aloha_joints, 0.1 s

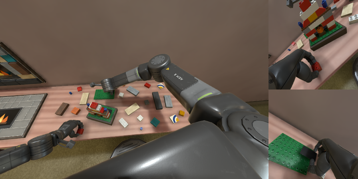R joints 76 8 -113 74 -137 68 -70, 534 -14 35, -1 5 -100, 93 -36 -2, 16, tips 17 26 107, 18 68 107, 6 45 63, -10 43 56, -22 42 50. L joints 70 70 -123 124 4 -35 77, 314 252 25, 0 0 -100, -90 43 0, 26, tips 16 -25 124, 24 -67 125, 6 -66 125, -10 -43 56, -22 -42 51. Torso joints 380. Base. Head -20 54. Camera 61 -23 663, 55 -20 -81, -34 -94 0
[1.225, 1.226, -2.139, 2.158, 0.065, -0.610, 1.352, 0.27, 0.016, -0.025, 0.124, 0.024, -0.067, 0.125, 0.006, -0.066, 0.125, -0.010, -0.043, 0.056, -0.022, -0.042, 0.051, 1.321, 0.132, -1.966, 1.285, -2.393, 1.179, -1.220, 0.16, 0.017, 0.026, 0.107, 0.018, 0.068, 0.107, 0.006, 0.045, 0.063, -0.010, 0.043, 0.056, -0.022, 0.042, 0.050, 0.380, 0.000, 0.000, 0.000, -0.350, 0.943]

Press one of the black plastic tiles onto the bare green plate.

[1.223, 1.225, -2.138, 2.158, 0.063, -0.610, 1.354, 0.12, 0.017, -0.046, 0.118, 0.023, -0.058, 0.123, 0.005, -0.056, 0.121, -0.011, -0.043, 0.056, -0.022, -0.042, 0.051, 1.293, 0.083, -1.975, 1.185, -2.406, 1.098, -1.279, 0.01, 0.017, 0.036, 0.102, 0.019, 0.057, 0.102, 0.006, 0.045, 0.063, -0.010, 0.043, 0.056, -0.022, 0.042, 0.050, 0.380, 0.000, 0.000, 0.000, -0.350, 0.943]
